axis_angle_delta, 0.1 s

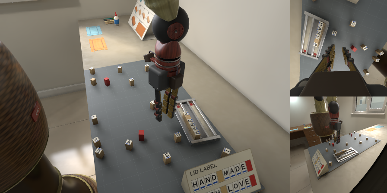R 573 -26 109, -1 -1 -100, -90 -44 1, 28. Camera 443 -407 522, 14 75 -65, 98 -20 -2

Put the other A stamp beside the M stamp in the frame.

position: -6.6 -2.3 -0.2; rotation: 0.02 -0.01 1.00 17.5
